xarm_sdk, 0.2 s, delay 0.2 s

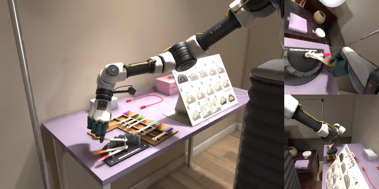R 454 -524 68, 15 -9 -98, 70 71 4, 2, tips 16 34 124, 16 58 125, 7 44 71, -10 40 62, -21 39 56. Base. Camera 888 105 508, -68 -65 -34, -69 72 -1
arm.set_servo_cartesian([454.1, -524.1, 67.5, 177.5, 9.9, 135.2])
arm.set_gripper_position(15)
arm.move_thumb(15.9, 34.4, 124.2)
arm.move_index(16.4, 58.4, 125.4)
arm.move_middle(6.7, 43.8, 70.9)
arm.move_ring(-10.2, 40.4, 62.3)
arm.move_little(-21.0, 39.0, 56.5)
base.move(0.0, 0.0, 0.0)

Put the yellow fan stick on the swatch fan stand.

arm.set_servo_cartesian([454.1, -524.2, 51.1, 177.5, 9.9, 135.2])
arm.set_gripper_position(0)
arm.move_thumb(16.1, 37.1, 123.4)
arm.move_index(15.9, 55.2, 124.6)
arm.move_middle(6.7, 43.7, 71.3)
arm.move_ring(-10.4, 40.6, 61.9)
arm.move_little(-20.5, 38.9, 56.5)
base.move(0.0, 0.1, 0.0)
